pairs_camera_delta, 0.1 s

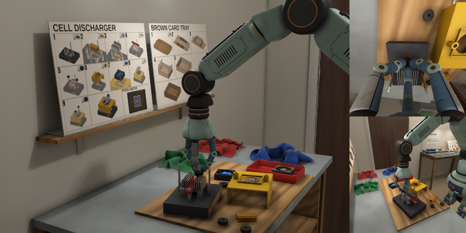R 71 149 1250, 2 98 19, 68 13 -72, 9, tips 0 -13 147, 10 7 146, -10 7 146. Base. Camera 495, -1 -98 -20

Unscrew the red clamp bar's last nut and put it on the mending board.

position x=+0 y=-2 z=+0 rotation rx=-0.3 ry=+0.2 rz=+0.0 grip=+10 thumb thumb_x=+0 thumb_y=-3 thumb_z=+0 index index_x=+9 index_y=+1 index_z=+3 middle middle_x=-8 middle_y=+5 middle_z=+3
